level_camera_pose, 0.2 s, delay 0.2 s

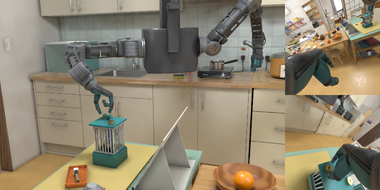R -190 396 1358, 1 100 0, 95 0 32, 19, tips 15 23 124, 15 70 125, 6 43 72, -10 40 64. L 707 313 1916, -17 98 1, 9 0 100, 23, tips 15 -20 124, 15 -73 125, 7 -43 74, -10 -40 66. Base. Camera 644, -1 23 97, 100 3 0
R452599589501600500595500532019t500500500i500500500m500500500r500500500 L677578729483598501509500600023t500500500i500500500m500500500r500500500 B500500500

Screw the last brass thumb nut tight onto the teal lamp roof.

R453599590500600500527500596019m500500502r500500502 Li500500499r499500500
